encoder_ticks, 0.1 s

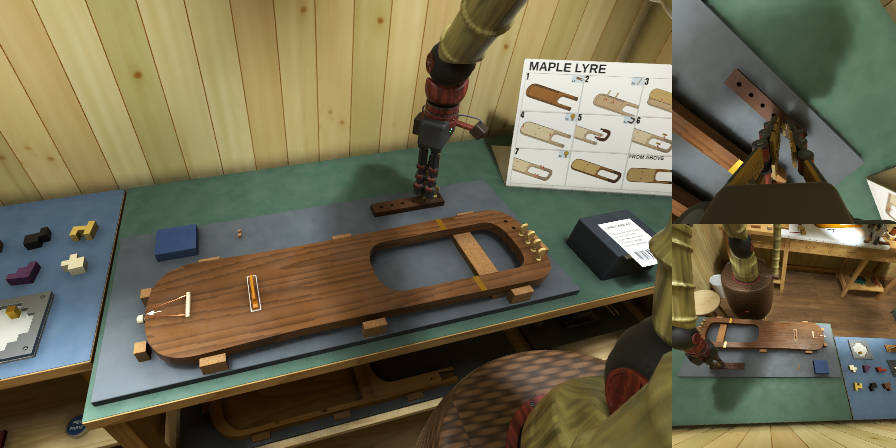R joints 4 23 31 85 0 41 -54, 627 -42 70, 0 0 -100, 76 -65 0, 13. Torso joints 257. Camera -37 298 622, 72 -14 -68, -19 -98 0
2095,2304,2400,3020,2048,2514,1437,13,257

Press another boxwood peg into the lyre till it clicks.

2095,2306,2400,3018,2048,2514,1437,0,257
